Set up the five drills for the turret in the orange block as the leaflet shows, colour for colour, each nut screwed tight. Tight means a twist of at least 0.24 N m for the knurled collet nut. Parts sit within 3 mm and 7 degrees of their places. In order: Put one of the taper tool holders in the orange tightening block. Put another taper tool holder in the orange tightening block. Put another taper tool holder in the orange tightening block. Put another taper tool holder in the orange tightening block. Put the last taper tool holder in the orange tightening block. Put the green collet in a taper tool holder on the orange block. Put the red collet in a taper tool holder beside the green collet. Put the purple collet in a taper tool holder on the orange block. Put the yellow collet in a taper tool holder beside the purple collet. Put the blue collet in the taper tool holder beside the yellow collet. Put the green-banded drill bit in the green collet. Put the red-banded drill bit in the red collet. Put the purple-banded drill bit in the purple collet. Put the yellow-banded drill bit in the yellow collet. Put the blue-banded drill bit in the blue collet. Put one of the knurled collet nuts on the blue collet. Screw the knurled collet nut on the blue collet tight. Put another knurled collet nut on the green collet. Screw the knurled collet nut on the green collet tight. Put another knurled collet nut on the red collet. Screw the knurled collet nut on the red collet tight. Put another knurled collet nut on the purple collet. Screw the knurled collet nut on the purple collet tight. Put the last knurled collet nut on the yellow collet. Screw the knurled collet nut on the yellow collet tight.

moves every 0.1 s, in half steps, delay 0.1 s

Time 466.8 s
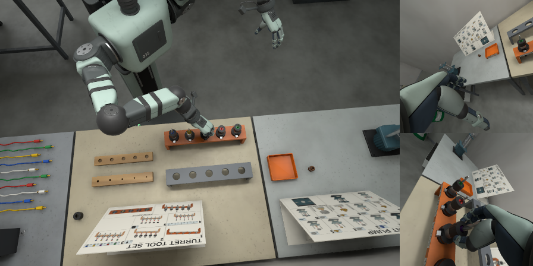C570 R505734336501600500584499446027t513519604i521558605m505557606r491536547e436653316 L566683415500600500430500571081t513510603i518411604m503411605r489410602e494604424

R499498502500532500500
R499500502500552500500
R497500503502578501500e592468581
R497500503500598503500e602452611
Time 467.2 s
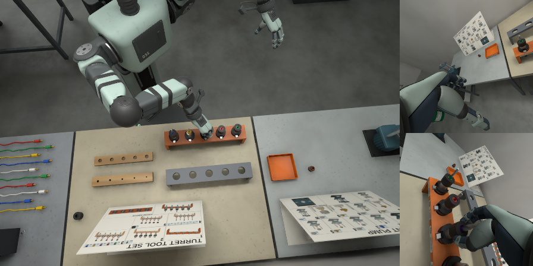C570 R505734336501600500563500422027t513518604i521558605m505557605r491536547e445651322 L566682415500600500430500571081t513510603i518411604m503411605r489410602e494604424

R497500503499606502500e593452627
R497500503499600502500e573470617
R496500502500580500500e550486592
R497498500500552500500e529494560
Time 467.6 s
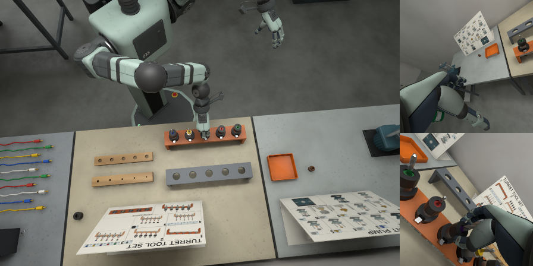C570 R505734337500600500498500400027t512518604i521558605m505557605r491536547e463642345 L567683416500600499430500571081t513510603i518411604m503411605r489410602e494604424

R497498500500524500500
hold
Rt504514497i498492498
hold
